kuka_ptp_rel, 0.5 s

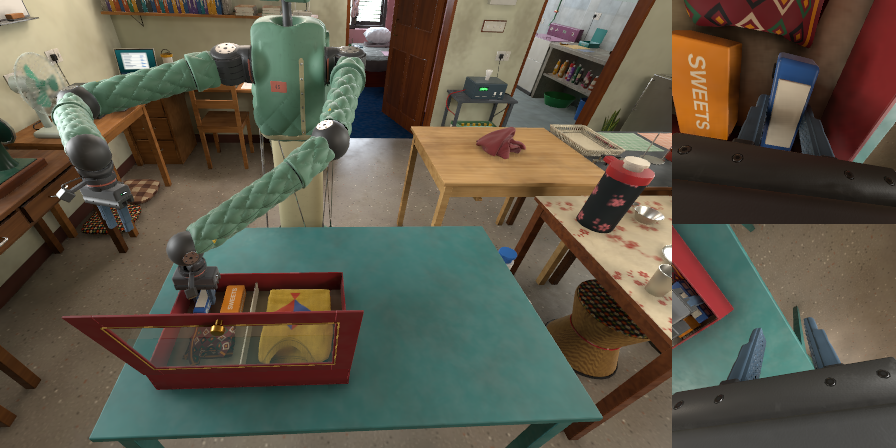R joints 74 63 -72 101 -101 89 -126, 795 -447 243, 10 0 -100, -30 -95 -3, 45. L joints 82 -7 -109 50 96 -71 56, 900 -236 40, 0 0 -100, -1 -100 0, 34. Torso joints 727. Base. Camera 1502 96 813, -77 6 -63, 5 100 3

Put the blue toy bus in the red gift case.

L: PTP_REL {A1 -0.87, A2 -0.31, A3 -0.02, A4 -0.90, A5 -0.47, A6 0.37, A7 -0.39}
L: GRIP(30.0)
